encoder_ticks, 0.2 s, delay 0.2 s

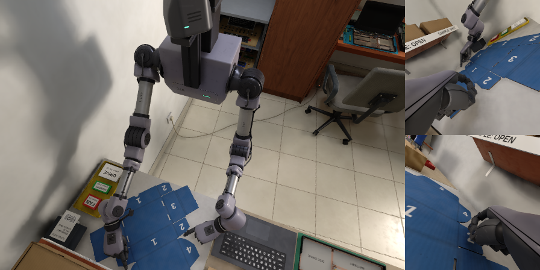R joints 49 -7 30 39 -32 -54, 743 -94 832, 30 19 -94, 79 49 35, 0, tips 32 78 94, 26 107 124, 5 40 64, -11 37 59, -27 36 55. L joints 16 7 89 46 -73 -53, 558 188 839, 15 -19 -97, -60 76 -24, 0, tips 33 -78 94, 26 -110 122, 5 -40 64, -11 -37 59, -27 -36 55. Torso joints 488. Base. Camera 712 243 1921, -52 -17 -84, -33 95 1
2606,1971,2388,2497,1681,1436,0,32,78,94,26,107,124,5,40,64,-11,37,59,-27,36,55,2229,2123,3065,2577,1218,1449,0,33,-78,94,26,-110,122,5,-40,64,-11,-37,59,-27,-36,55,488,0,0,2048

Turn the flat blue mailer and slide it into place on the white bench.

2582,1943,2354,2424,1807,1483,0,32,78,94,27,111,122,5,40,64,-12,37,59,-27,36,55,2228,2121,3016,2586,1253,1411,0,33,-78,95,26,-110,122,5,-41,64,-11,-38,58,-27,-36,55,488,0,0,2048
